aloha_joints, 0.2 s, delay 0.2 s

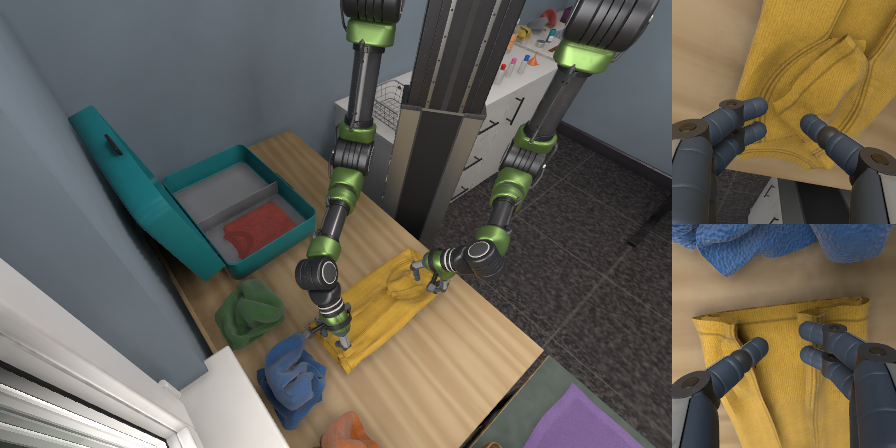R joints 4 7 78 36 -63 115, 542 -194 45, 0 0 -100, -64 -77 0, 25, tips 0 -22 146, 12 21 147, -12 21 147. L joints -17 -10 97 49 -92 88, 333 33 67, -10 -12 -99, -33 -93 15, 27, tips 0 22 145, 12 -22 147, -12 -22 147. Torso joints 749. Base. Camera 899 -143 942, -63 -10 -77, -20 98 3
[-0.305, -0.172, 1.685, 0.848, -1.603, 1.538, 0.21, 0.000, 0.022, 0.145, 0.012, -0.022, 0.147, -0.012, -0.022, 0.147, 0.063, 0.114, 1.353, 0.620, -1.099, 2.013, 0.20, 0.000, -0.022, 0.146, 0.012, 0.021, 0.147, -0.012, 0.021, 0.147, 0.749, 0.000, 0.000, 0.000]

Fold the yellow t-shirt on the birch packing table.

[-0.308, -0.176, 1.712, 0.827, -1.602, 1.555, 0.22, 0.000, 0.022, 0.145, 0.012, -0.021, 0.146, -0.012, -0.021, 0.147, 0.060, 0.113, 1.371, 0.615, -1.111, 2.026, 0.20, 0.000, -0.022, 0.146, 0.012, 0.021, 0.147, -0.012, 0.021, 0.147, 0.749, 0.000, 0.000, 0.000]
